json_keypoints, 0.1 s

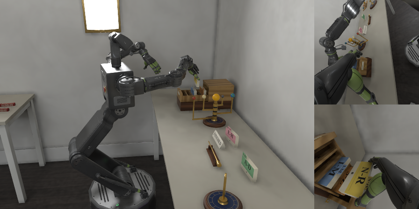R 673 119 246, 62 -18 -76, 27 96 -1, 96, tips 15 -19 119, 22 116 118, 5 115 122, -12 110 120, -28 106 101. L 338 267 284, 20 9 -98, -30 95 3, 96, tips 15 37 107, 21 -130 106, 4 -130 108, -13 -131 104, -30 -124 84. Base. Camera -267 -1623 803, 30 88 -37, 94 -33 -1
{"right": {"points": [598.6, 140.5, 337.5, 657.6, 62.8, 246.7, 688.5, 174.6, 245.2], "thumb": [15.0, -19.3, 118.7], "index": [21.9, 116.4, 117.7], "middle": [4.5, 115.0, 121.6], "ring": [-12.2, 110.1, 119.9], "little": [-27.7, 106.3, 100.9]}, "left": {"points": [314.2, 255.6, 401.2, 320.1, 322.0, 285.8, 355.3, 211.6, 282.3], "thumb": [14.8, 36.6, 106.6], "index": [20.9, -129.8, 106.4], "middle": [4.0, -130.4, 108.0], "ring": [-12.6, -131.1, 104.4], "little": [-30.4, -124.2, 84.4]}, "base": [0.0, 0.0, 0.000]}

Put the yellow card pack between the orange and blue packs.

{"right": {"points": [600.7, 137.9, 326.9, 661.6, 61.6, 236.2, 690.5, 173.9, 235.3], "thumb": [12.3, -11.9, 120.6], "index": [20.9, 103.5, 122.7], "middle": [5.2, 101.1, 124.5], "little": [-28.0, 107.2, 99.3]}, "left": {"points": [314.2, 255.7, 401.1, 320.1, 322.0, 285.7, 355.3, 211.5, 282.2], "thumb": [14.8, 36.7, 106.6], "index": [20.8, -129.8, 106.4], "middle": [4.1, -129.7, 107.6], "ring": [-12.5, -130.3, 103.9], "little": [-30.4, -124.6, 83.7]}}
